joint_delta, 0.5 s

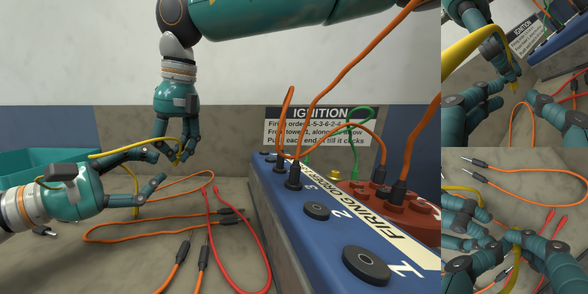R joints 106 30 -80 82 -91 75 -58, 515 66 983, 20 14 -97, 69 -72 4, 0, tips 0 -9 144, 12 -4 142, -12 10 146. L joints 26 56 -36 111 8 11 86, 493 107 961, 60 -80 7, -50 -44 -74, 26, tips 0 22 146, 12 -21 147, -12 -21 146. Torso joints 471. Base. Head -4 13. Camera 201 -7 1073, 97 -7 -23, -7 -100 0

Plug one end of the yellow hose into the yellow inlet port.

Rt500520489i500492495m500479490 L500500499499500500500499t500500501i500500501m500500500 B500500500
